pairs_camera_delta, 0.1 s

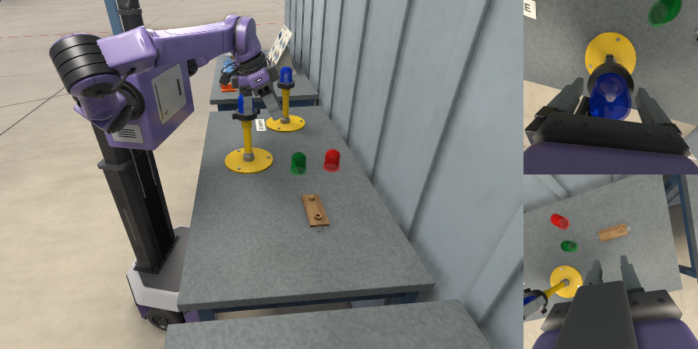R 40 -169 813, 44 75 50, -1 56 -83, 36. L -59 -252 1134, 3 83 56, 22 54 -81, 94. Base. Camera 1418, -3 -83 -56

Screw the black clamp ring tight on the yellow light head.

R: position x=+0 y=+0 z=+0 | L: position x=+0 y=-1 z=-1 rotation rx=-0.9 ry=-27.3 rz=-18.4 | base forward=+0 left=+0 turn_left=+0.0
